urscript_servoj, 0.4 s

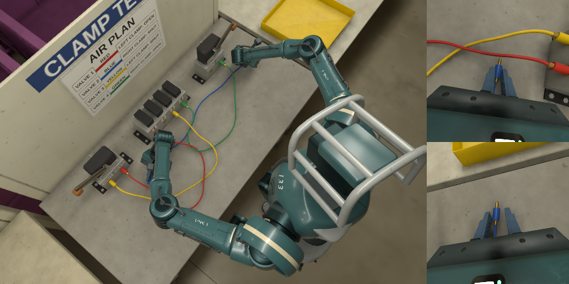R joints 87 41 -122 66 64 -79 -54, 542 -479 20, 1 -66 -75, -100 -1 0, 30. L joints 78 19 -104 65 -115 103 146, 527 253 17, -9 64 -76, 99 13 -1, 14. Torso joints 396. Base. Camera 145 322 1213, 22 -27 -94, -79 -62 -1
servoj([1.5212, 0.7205, -2.1216, 1.1553, 1.1185, -1.3842, -0.9458]) # right
rq_move(185) # right
servoj([1.3628, 0.3360, -1.8186, 1.1326, -2.0090, 1.7946, 2.5557]) # left
rq_move(222) # left
set_torso([0.396])
set_base([0.000, 0.000, 0.0000])

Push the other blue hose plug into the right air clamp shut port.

servoj([1.5179, 0.7228, -2.1154, 1.1575, 1.1293, -1.4078, -0.9194]) # right
rq_move(255) # left
set_base([0.000, 0.000, -0.0001])
